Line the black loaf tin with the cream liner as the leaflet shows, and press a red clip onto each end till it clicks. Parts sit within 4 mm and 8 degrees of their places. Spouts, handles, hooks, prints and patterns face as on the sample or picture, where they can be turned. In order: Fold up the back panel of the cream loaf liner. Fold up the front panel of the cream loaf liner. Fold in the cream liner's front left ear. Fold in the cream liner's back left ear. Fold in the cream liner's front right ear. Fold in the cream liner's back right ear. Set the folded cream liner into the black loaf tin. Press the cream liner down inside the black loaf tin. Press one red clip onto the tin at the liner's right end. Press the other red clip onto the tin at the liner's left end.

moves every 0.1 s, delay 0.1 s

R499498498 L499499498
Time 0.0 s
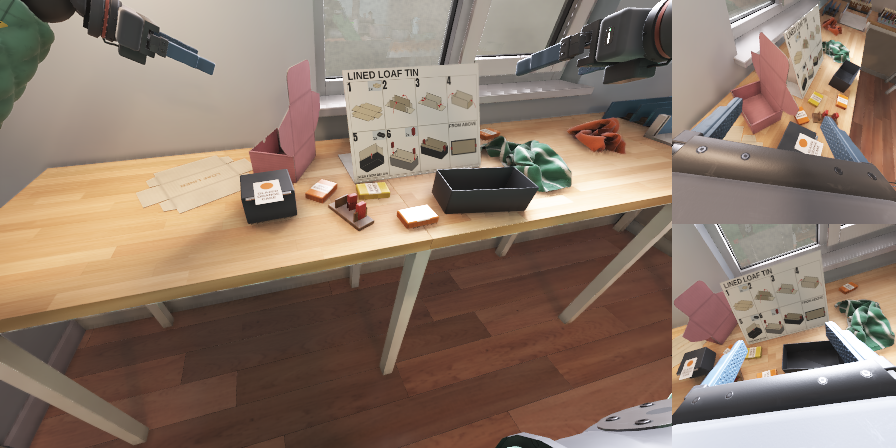C539 R587519375480543588598503521110e680584297 L438521402570550551555506417110e335574302

B497503500
B490512501
B480524501
L496496495 B470534501
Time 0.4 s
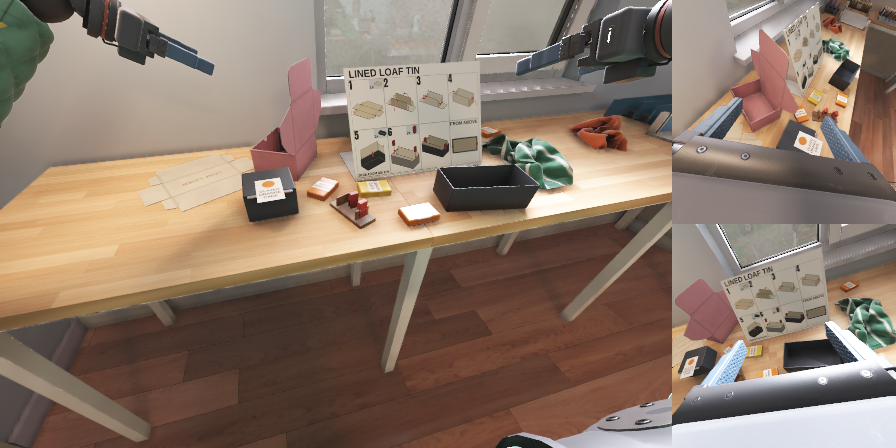C540 R587520375480544588598504521110e680584297 L437521401570551550555506417110e335573301

B464541501
R500498498 B460546502
B461545502
B465540502
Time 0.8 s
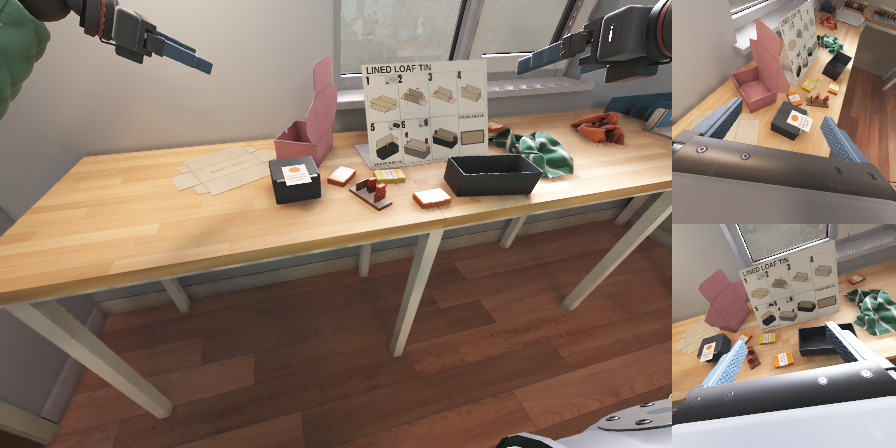C539 R586518374480543588598503521110e680583297 L437520401570550551555506417110e335574301

B471533502
B479524501
hold
hold
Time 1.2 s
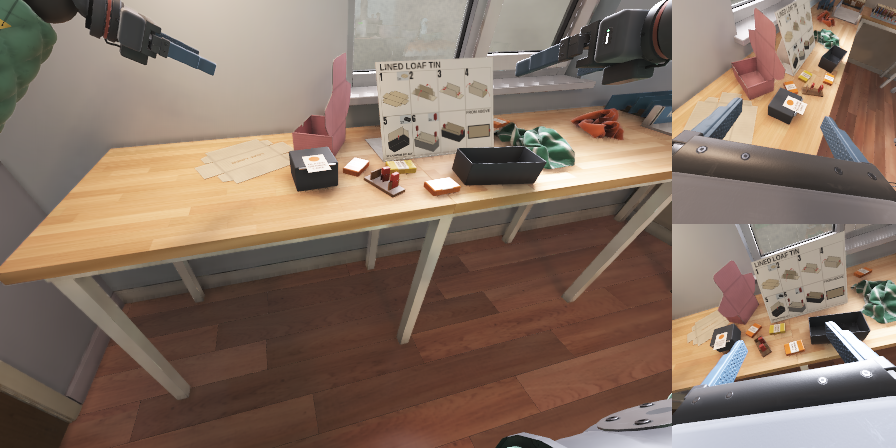C539 R587519376480543588598503520110e681585299 L438521403570550551555506417110e337574304

hold
hold
hold
hold
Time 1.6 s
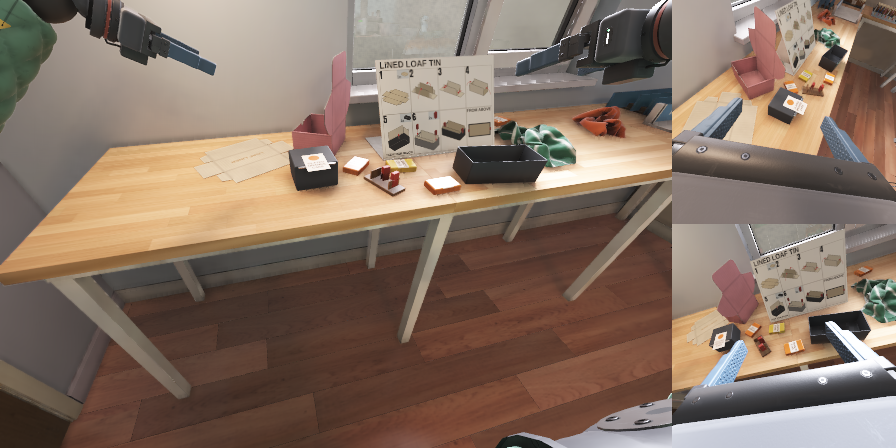C539 R587520375480544588598503521110e680585296 L438521402570551550555506417110e335574301

hold
hold
hold
hold
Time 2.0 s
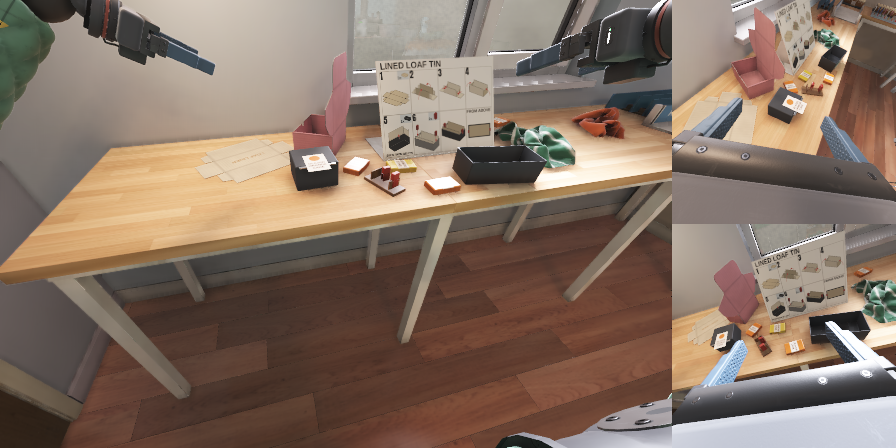C539 R587519375480544588598503521110e680585297 L438521402570550551555506417110e335574302

hold
hold
Re497504505
Re494509510
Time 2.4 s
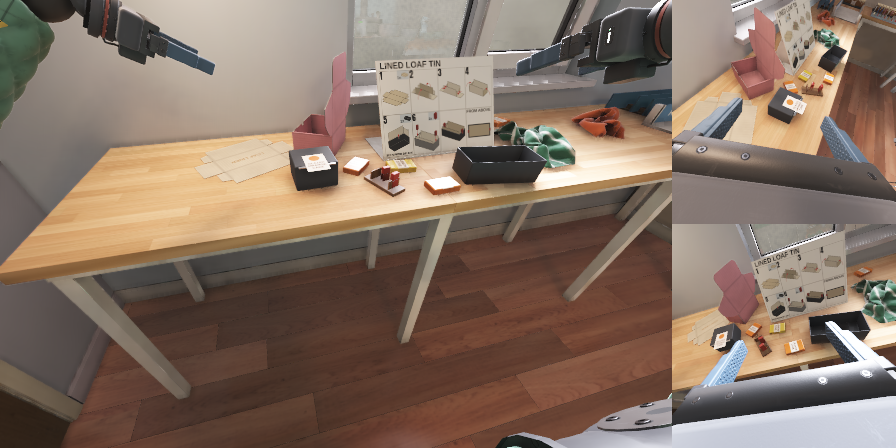C539 R587519375480544588598503521110e680584297 L438521402570550551555506417110e335574302

Re493510511
Re493509511
R499500499500500500460e493509510 L499499499500500500460
R498505503499498498460e494511507 L496504505499500501460
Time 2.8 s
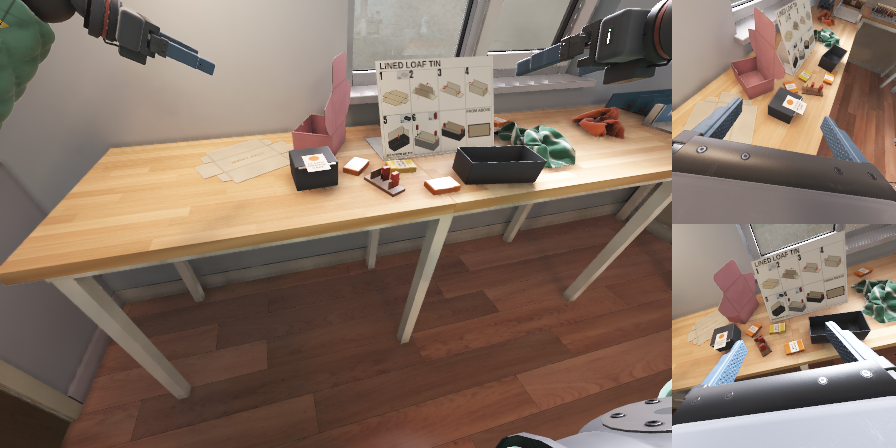C539 R587519375480544588598503521110e677588301 L438521402570550551555506417110e335573302

R495513510499495496460e495511502 L492510514497499503460
R492526521497491493460 L486519526495498506460
R490537528496489491460 L482527536493498508471
R487542532496487490460 L480529542492498509500
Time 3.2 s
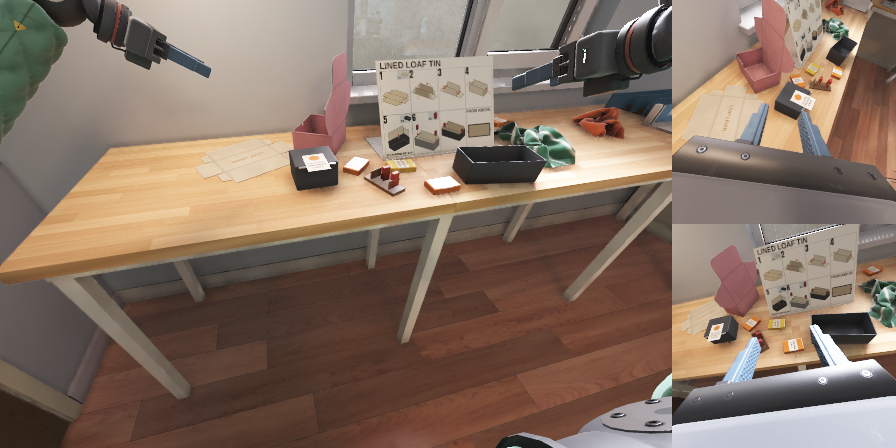C539 R585527382476548584596497529061e675593303 L434527410566557549556505418035e337573304

R484543531496486490460 L479531543491497510500
R479541529495486490470 L478530542491497510500
R474538526495487490500e500492508 L478530541492497510500
R468532520496487490500e497487516 L478528538493497509500
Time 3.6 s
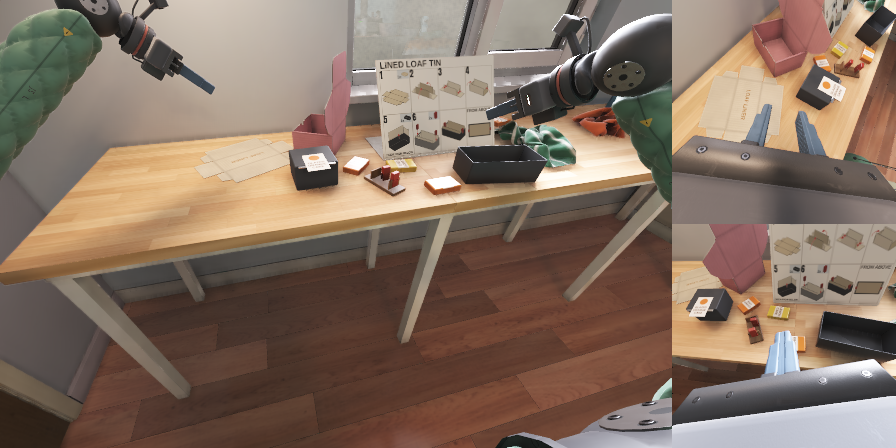C539 R578545395468558575587487547000e674597301 L426540428556571542558502419035e342569310

R463527515497488491500e494483522 L480527535493497508500
R461519509497489492500e492483527 L483527531493498508500
R463511503497490493500e480501536 L487526524494498507500
R463506499497490493500e472511542 L488527521495498507500
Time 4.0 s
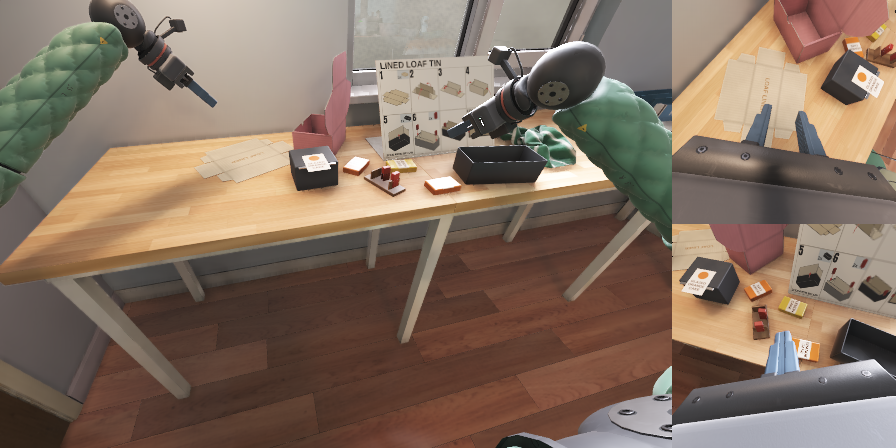C539 R564556401464566566576479561000e673590308 L419552442547581536560501420035e349565317

R460504497497490493500e466513545 L488531519495498507500
R455502494497490492500 L489538516494498508500
R450499491496488491500 L491542512494498507500
R448496488496487491500 L494540507495498505500
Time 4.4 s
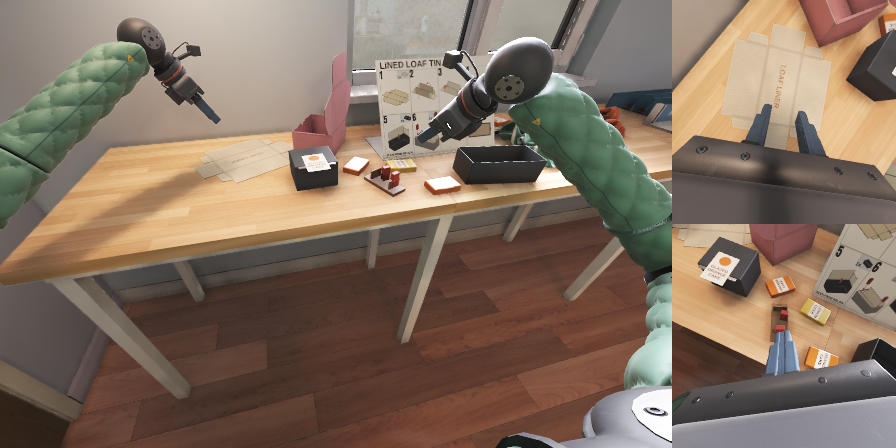C539 R549559400463571559566475571000e661594326 L415564449538587531562500422035e354564322

R444494486495486490500 L496535503497499504500
R444494485495487490500 L498524500
R444494485496486490500e441498549 L499513499
R444494485496486490500e439496546 L500504498
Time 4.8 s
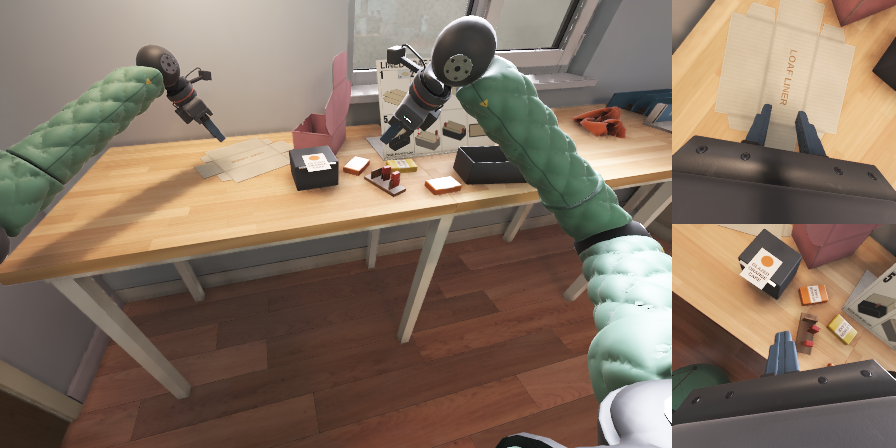C539 R528558396464580547548473583000e641593347 L413579451533591527563500423035e356568322

R445495485495486490500e451480539
R444494485495486489500e462459535
R446493485495487490500e469446530
R445494485495486490500e469442527
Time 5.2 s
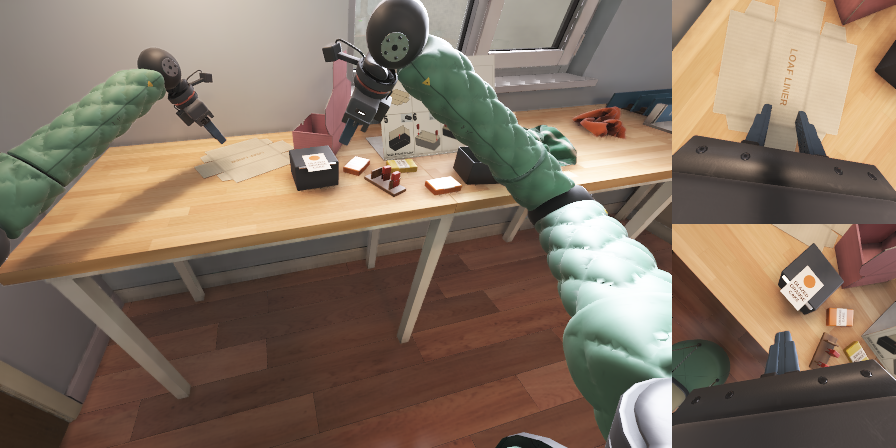C539 R502556389469589533523473593000e622583364 L414581451533591527563500423035e356569322

R446494486495486490500e466442524
R446493486496486490500e462440521
R445494485495486491500e459439518 Le506501505
R445494486495486491500e453444515
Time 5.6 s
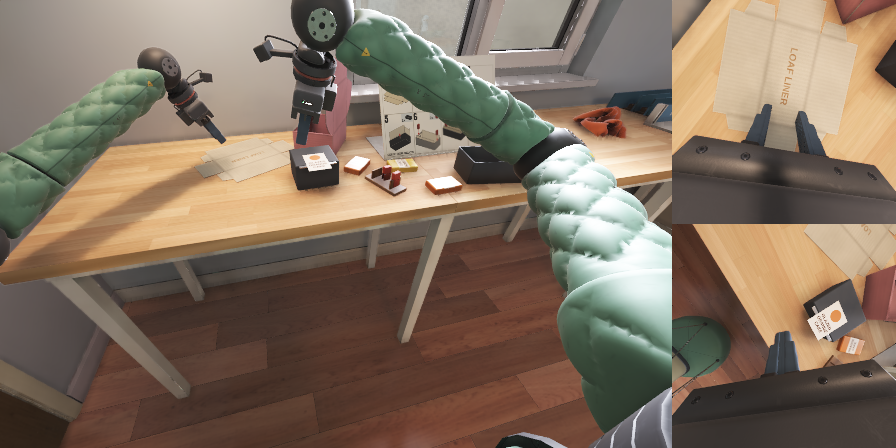C539 R480554384478595522501477597000e608558374 L414581451533591527563500423035e356569322

R446494487495487490500e448452513
R447494487495487490500e442462511
R446493486495486490500e440462508
R447494486496486491500e439466504 L500499499
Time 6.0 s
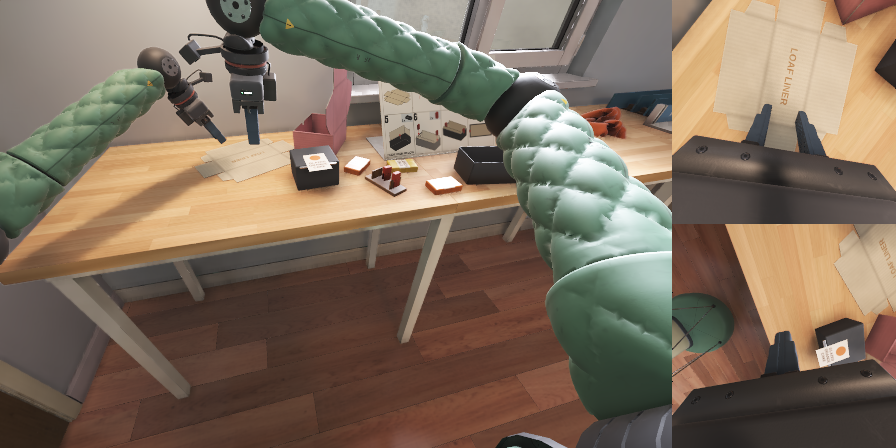C539 R461552380487598513482485597000e587535380 L414581451533591527563500423035e356568322

R447494487496486491500e438464500
R448500487495487490500e436470497
R451508488496488491500e439472494
R458523489497490493500e447493497
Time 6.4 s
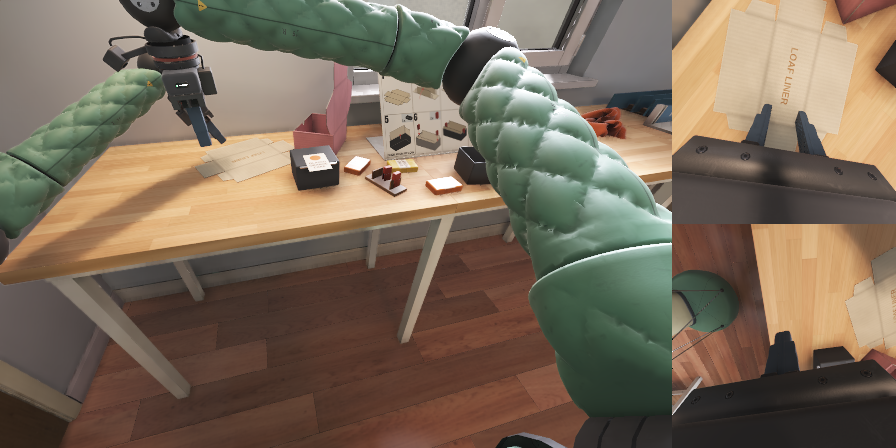C539 R437552374502600504460497592000e563519380 L414581451533591527563500423035e356568322

R470534492498493496500e461512501
R483539496e477526505
R493534498e488524505
R499525499
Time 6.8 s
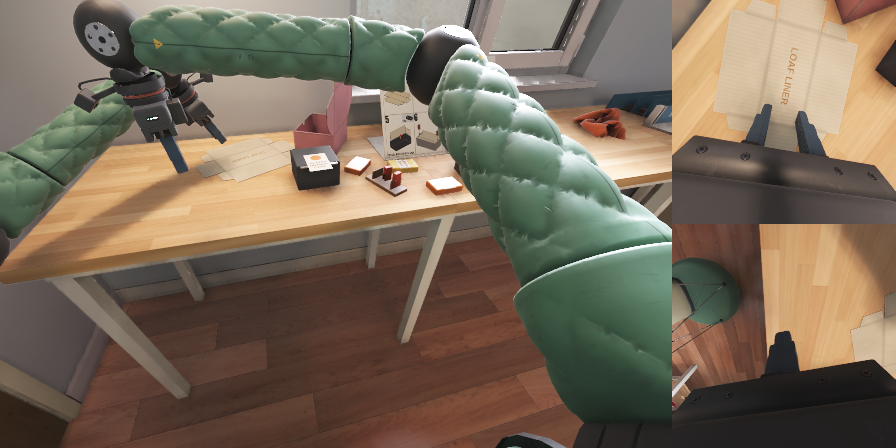C539 R425566372507600501453502588000e547519379 L414581451533591527563500423035e357568322

R500513498
R500505498
hold
hold
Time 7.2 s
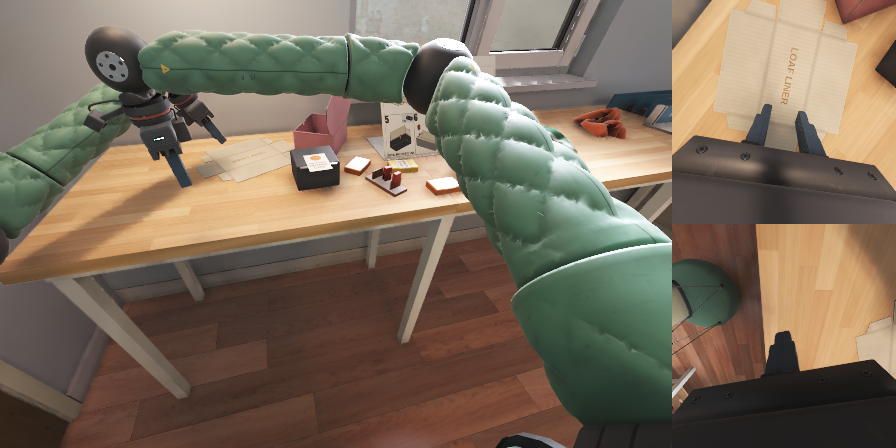C539 R425571371507600502453502588000e546523380 L414581451533591527563500423035e357568322

hold
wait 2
R502498499 L502497499
R503497498 L502496498
L503496498
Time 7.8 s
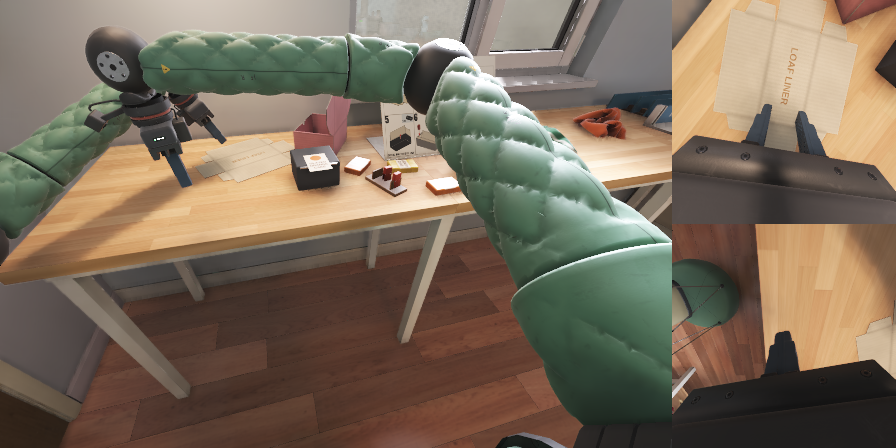C539 R425571372507600502453502588000e547523380 L414581451533591527563500423035e357568322

hold
hold
hold
L500518497500499500500
R501498499 L499537495
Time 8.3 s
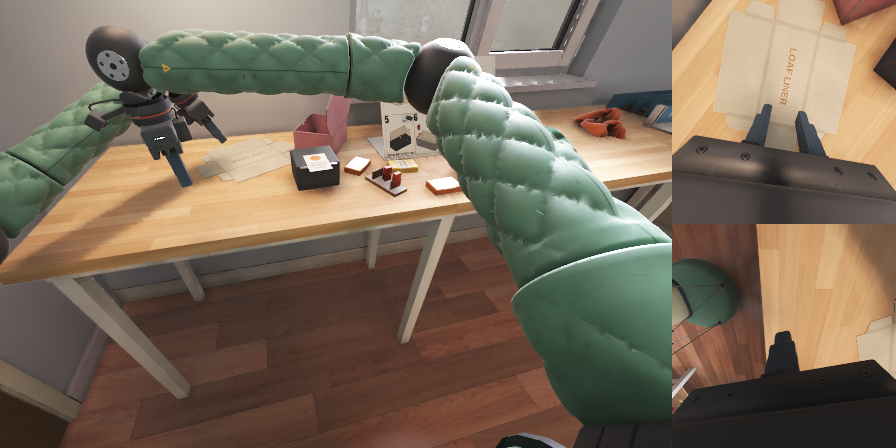C539 R425571371507600502453502588000e547523380 L415580451533591527563500423035e357568322

L499543496
L500530499
L502521499
L502514499
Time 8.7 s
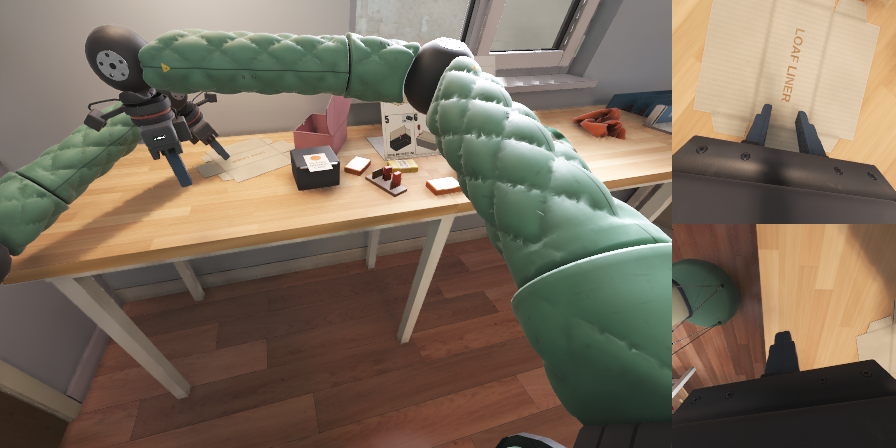C539 R425571371507600502453502588000e547523380 L414595450533591527564500423035e355576319

L502510499
L501509499
L501506499
hold
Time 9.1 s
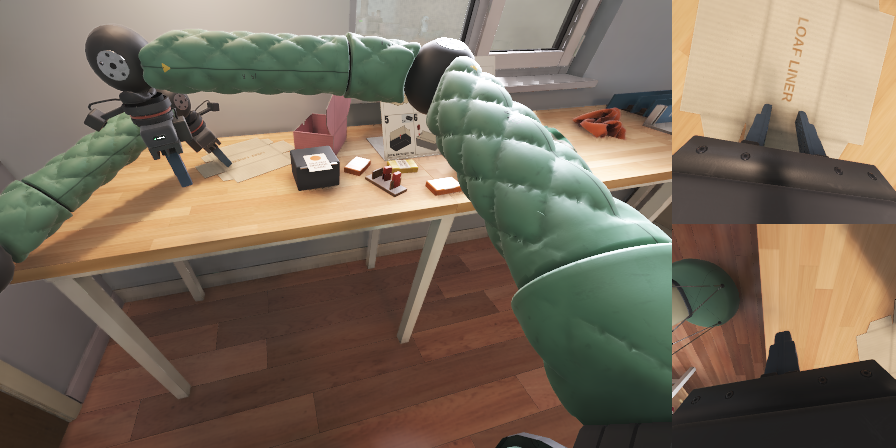C539 R425571371507600502453502588000e547523380 L414599450533590528564500423035e355578318

L501506499499500501500
hold
hold
R502500499 L499506495
